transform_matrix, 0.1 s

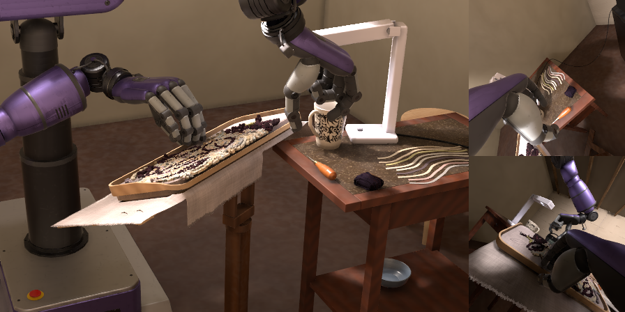R 422 308 -14, 57 34 -75, 64 38 66, 27, tips 26 56 217, 37 108 219, 7 109 219, -22 109 213, -48 113 191. L 770 481 146, -17 1 -98, -6 -100 0, 38, tips 27 -33 216, 29 -119 200, 11 -76 130, -18 -70 116, -38 -68 104. Camera 2106 -337 781, -82 38 -43, 41 91 2
right matrix: -0.514 0.641 0.570 0.422 0.858 0.385 0.340 0.308 -0.001 0.664 -0.748 -0.014; gripper: 0.027; thumb: 0.026 0.056 0.217; index: 0.037 0.108 0.219; middle: 0.007 0.109 0.219; ring: -0.022 0.109 0.213; little: -0.048 0.113 0.191
left matrix: 0.983 -0.063 -0.175 0.770 -0.062 -0.998 0.011 0.481 -0.175 0.000 -0.985 0.146; gripper: 0.038; thumb: 0.027 -0.033 0.216; index: 0.029 -0.119 0.200; middle: 0.011 -0.076 0.130; ring: -0.018 -0.070 0.116; little: -0.038 -0.068 0.104

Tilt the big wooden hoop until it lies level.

right matrix: -0.514 0.641 0.570 0.422 0.858 0.385 0.341 0.308 -0.001 0.664 -0.748 -0.013; gripper: 0.017; thumb: 0.026 0.061 0.217; index: 0.037 0.103 0.219; middle: 0.007 0.105 0.219; ring: -0.022 0.104 0.213; little: -0.048 0.108 0.191
left gripper: 0.029; thumb: 0.028 -0.042 0.199; index: 0.029 -0.117 0.198; middle: 0.010 -0.076 0.130; little: -0.037 -0.068 0.104
